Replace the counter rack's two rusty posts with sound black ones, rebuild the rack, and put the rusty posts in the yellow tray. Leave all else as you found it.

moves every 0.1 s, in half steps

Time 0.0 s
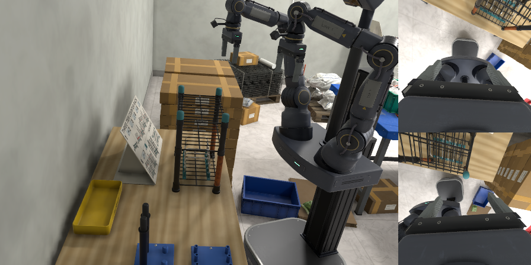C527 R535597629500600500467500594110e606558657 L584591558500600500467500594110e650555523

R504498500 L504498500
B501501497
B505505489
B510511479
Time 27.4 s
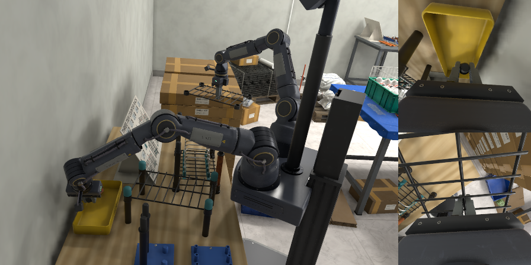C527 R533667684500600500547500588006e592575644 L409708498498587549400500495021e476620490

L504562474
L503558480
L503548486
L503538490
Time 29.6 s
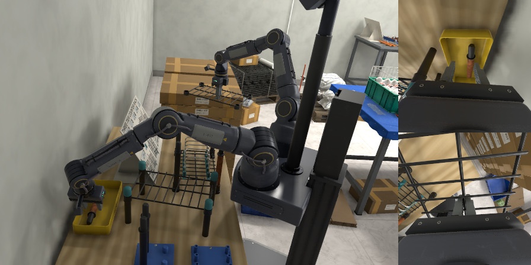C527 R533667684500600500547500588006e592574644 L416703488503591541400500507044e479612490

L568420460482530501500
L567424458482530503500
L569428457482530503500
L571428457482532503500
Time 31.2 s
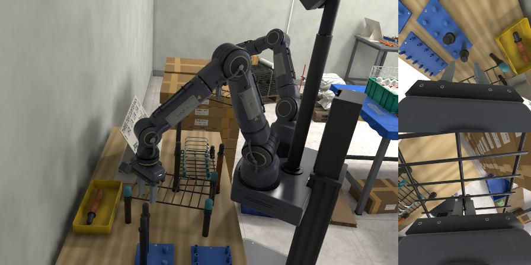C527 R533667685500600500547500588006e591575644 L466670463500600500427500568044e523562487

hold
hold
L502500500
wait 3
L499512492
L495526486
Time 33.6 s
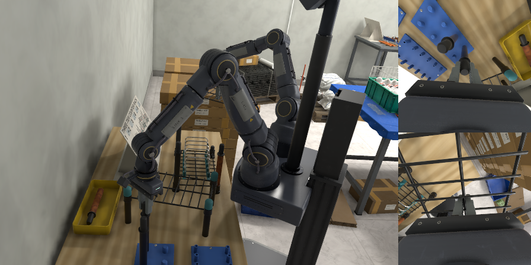C527 R533667684500600500547500588006e591575644 L465679461500600500427500568020e514567488

L502452500
L502458498
L502474498
hold
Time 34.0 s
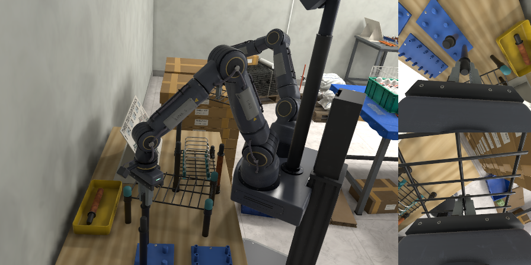C527 R533667684500600500547500588006e591575644 L466672461500600500427500568020e520564487

hold
hold
L513476515
L524452535
L533436552
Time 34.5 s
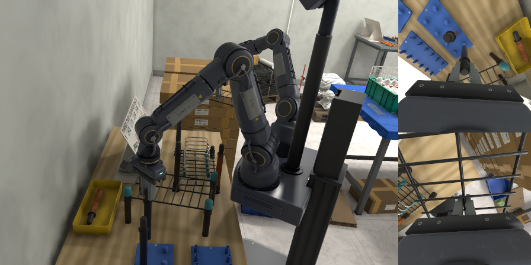C527 R533667684500600500547500588006e591575644 L468667465500600500427500568020e526561486

L538430562
L540430568
L541432574
L543440577
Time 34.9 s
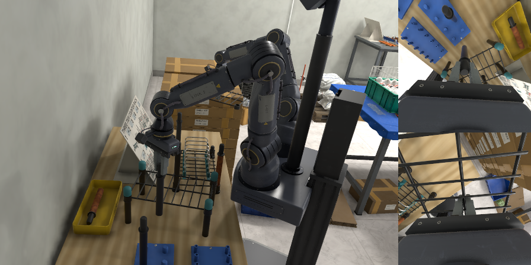C527 R533667684500600500547500588006e591575644 L476652480500600500427500568020e546558474

L545448579500500500500
L550454587
L552462589
L550470591
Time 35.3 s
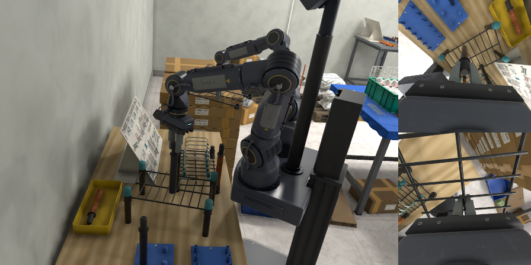C527 R533667684500600500547500588006e591575644 L485643495499600499427500568020e554561465

L552476595
L552482593
L552484591
L550488593
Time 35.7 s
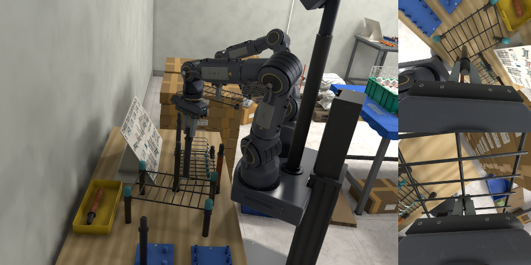C527 R533667685500600500547500588006e591575644 L498638519499600499427500568020e552561465

L550492595
L550494597
L550496597
L548500595
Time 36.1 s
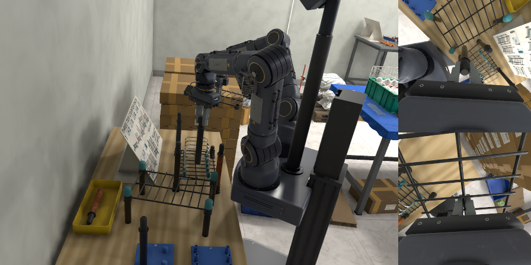C527 R533667685500600500547500588006e591575644 L507637537500600499427500568020e546558474

L546502595
L544504597
L542508599e479488585
L540510598e488492591
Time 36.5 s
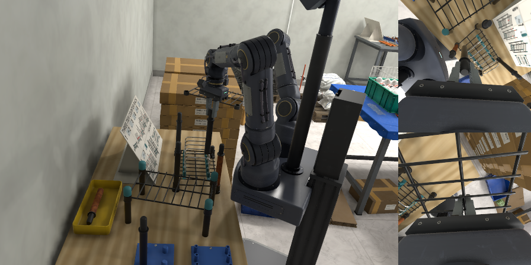C527 R533667685500600500547500588006e591575644 L518638562500600499427500568020e540556490

L538512598
L537516600
L533518600
L530522598502502500500
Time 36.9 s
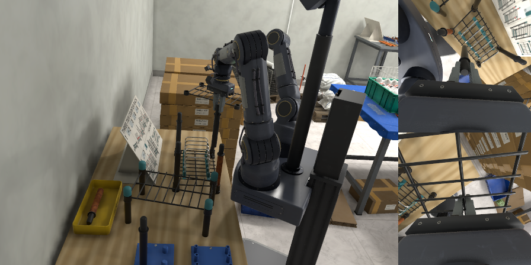C527 R533667685500600500547500588006e591575644 L526642584500600499427500568020e538556511

L526526599
L520530599
L516534599
L510540596
